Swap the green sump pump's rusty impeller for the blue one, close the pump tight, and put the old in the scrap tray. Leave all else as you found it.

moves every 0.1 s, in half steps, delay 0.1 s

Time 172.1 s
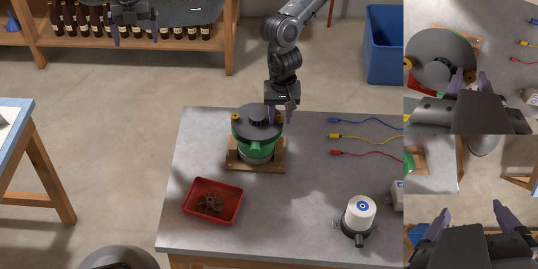C548 R440707525500600500400500493094e366640536 L537754488500600500599500515034e583666543

L500500500500388500500e496494500
L500500500500388500500
L500500500500388500500e502506498
L500500500500388500500e494490500
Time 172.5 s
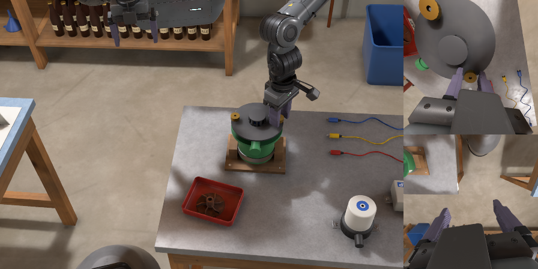C548 R440707525500600500400500493094e366640536 L537754488500600500553500585034e583666543

L500500500500388500500
L500500500500388500500e502508498
L500500500500386500500e498500498
L500500500500386500500e496492500
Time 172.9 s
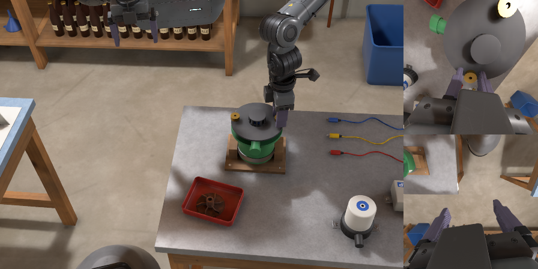C548 R440707525500600500400500493094e366640536 L537754488500600500469500595034e583665543

L500500500500388500500
L500500500500388500500e502508498
L500500500500388500500e498494502
L500500500500396500466e498492502
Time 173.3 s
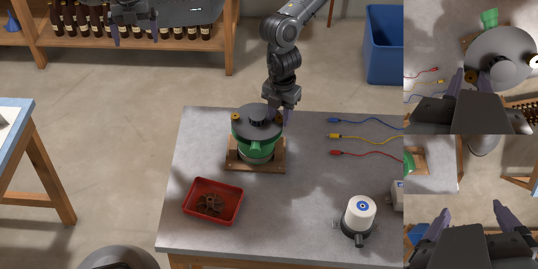C548 R440707525500600500400500493094e366640536 L537754488500600500407500538034e582665543

L500500500500436500500
L500500500500478502500
hold
L500500500500500500500
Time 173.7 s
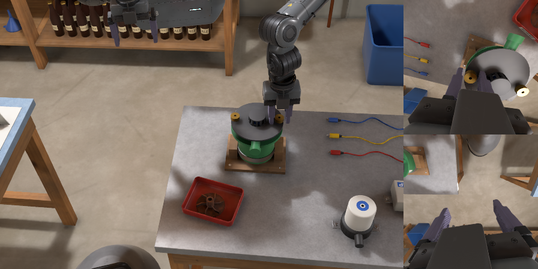C548 R440707525500600500400500493094e366640536 L537754488500600500400500499024e583665543

hold
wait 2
L500500500500548500500
L500500500500596500500e492484502
L500500500500612498500
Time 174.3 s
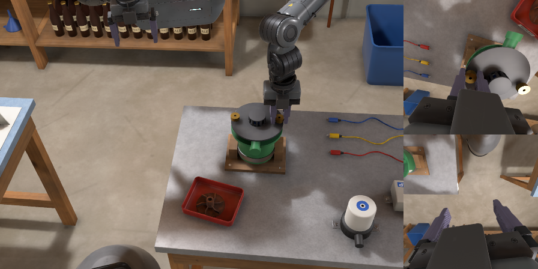C548 R440707525500600500400500493094e366640536 L537754488500600500403500525024e582664543

L500500500500612498500
L502500500500612500500e492484502
L502500500500614500500
L502500500500612500500
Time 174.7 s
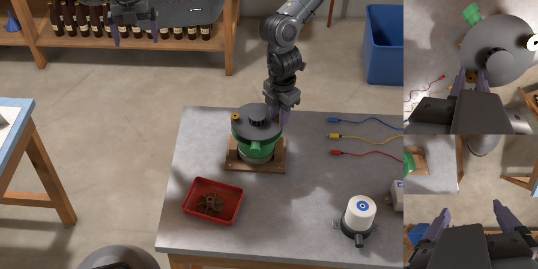C548 R440707525500600500400500493094e366640536 L537754488500600500456500590024e580661544

L502500500500612500500
L502500500500612500500e500498500
L502500500500614500500
L502500500500612500500e502502500
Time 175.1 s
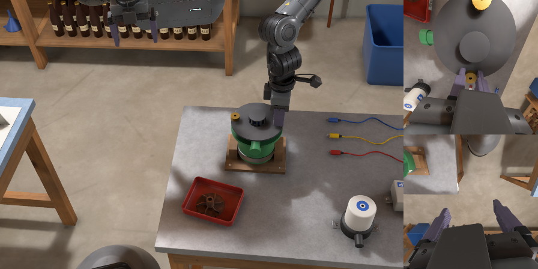C548 R440707525500600500400500493094e366640536 L537754488500600500540500592024e580659544

L502500500500612500500
L502500500500612500500
L502500500500612500500e502504500
L502500500500614500500
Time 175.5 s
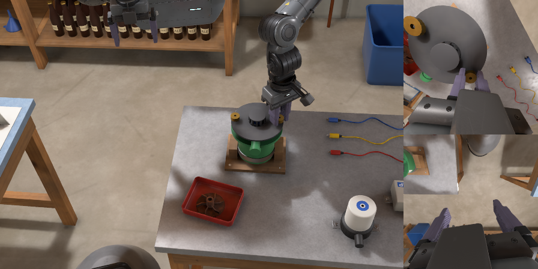C548 R440707525500600500400500493094e366640536 L537754488500600500596500529024e580660544

L500500500500614500500
L500500500500612500500e502502500
L500500500500612500500
L500500500500612500500
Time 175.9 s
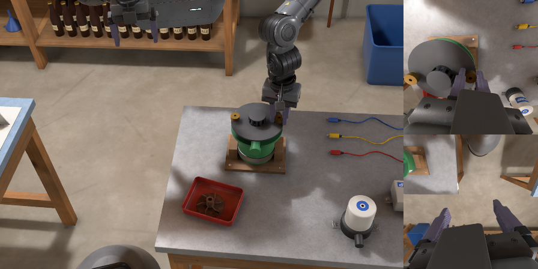C548 R440707525500600500400500493094e366640536 L537754488500600500584500446024e580660544

L500500500500614500500e502504500
L500500500500614500500
L500500500500612500500
L500500500500612500500e502504498
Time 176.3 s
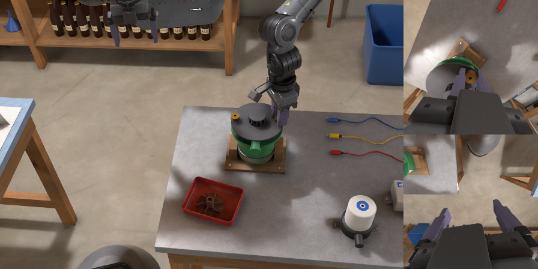C548 R440707525500600500400500493094e366640536 L537754488500600500513500401024e580659544

L500500500500606500510
L500500500500566500500
hold
hold
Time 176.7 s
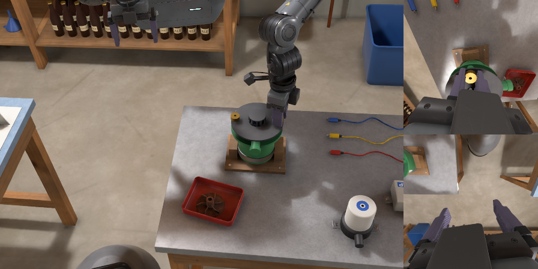C548 R440707525500600500400500493094e366640536 L537754488500600500453500412024e580659544

L500500500500500500500
hold
L500500500500492500500
L500500500500452500500
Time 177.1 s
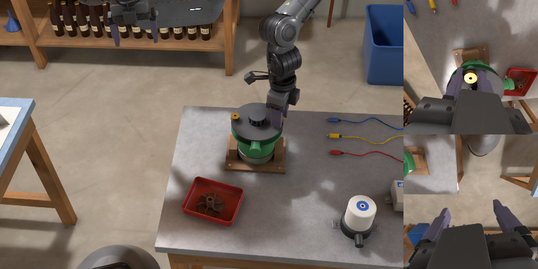C548 R440707525500600500400500493094e366640536 L537754488500600500454500411034e580660544

L500500500500408500500
L500500500500390500500
L500500500500388500500
L500500500500388500500e504512498
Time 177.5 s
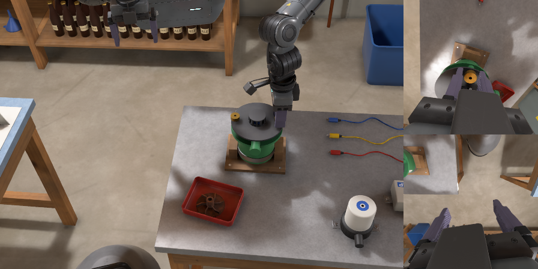C548 R440707525500600500400500493094e366640536 L537754488500600500520500402034e582664543

L500500500500388500500
L500500500500388500500
L500500500500388500500e504506500
L500500500500386500500e496490502
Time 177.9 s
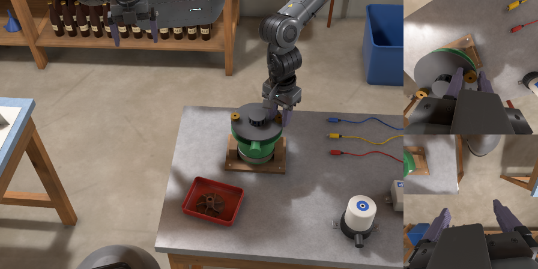C548 R440707525500600500400500493094e366640536 L537754488500600500588500452034e583666543

L500500500500388500500
L500500500500388500500
L500500500500388500500e498494500
L500500500500388500500e496488502
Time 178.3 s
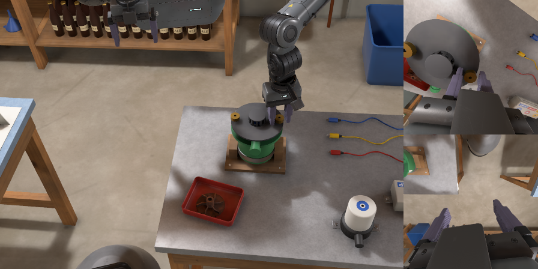C548 R440707525500600500400500493094e366640536 L537754488500600500593500536034e583665543

L500500500500388500500
L500502502500388500500e500502500
L500500500500386500500e494490500
L500498500500386500500
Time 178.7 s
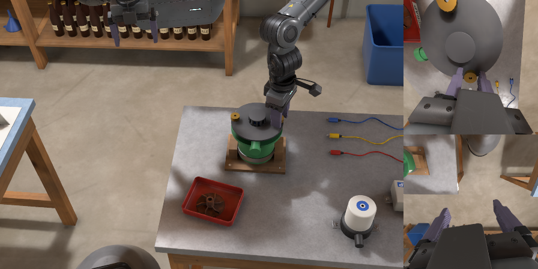C548 R440707525500600500400500493094e366640536 L537754488500600500533500594034e582665543

L500500500500388500500e504510498
L500500500500388500500e498496500
L500500500500388500500e496492500
L500500500500388500500
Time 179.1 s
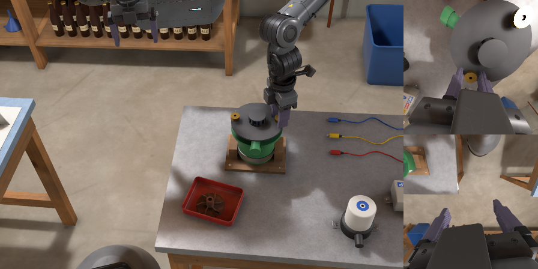C548 R440707525500600500400500493094e366640536 L537754488500600500450500586034e583665543

L500500500500386500500e502506498
L500500500500386500500e496492502
L500500500500396500466
L500500502500436500500
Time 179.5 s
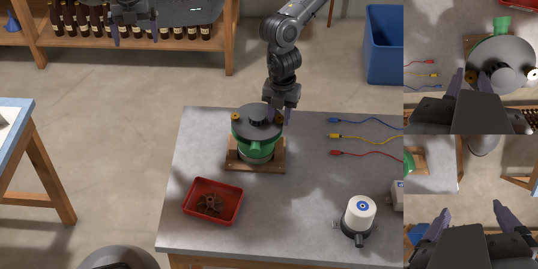C548 R440707525500600500400500493094e366640536 L537754488500600500402500518034e583666543

L500500500
hold
L500500500500500500500
hold
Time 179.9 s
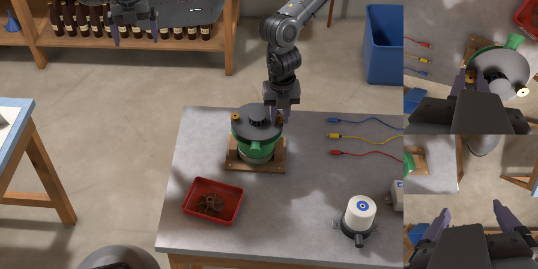C548 R440707525500600500400500493094e366640536 L537754488500600500400500499024e583666543

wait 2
L500500500500548500500e496488502
L500500500500596500500
L500500500500612500500e492484502
L500500500500612500500
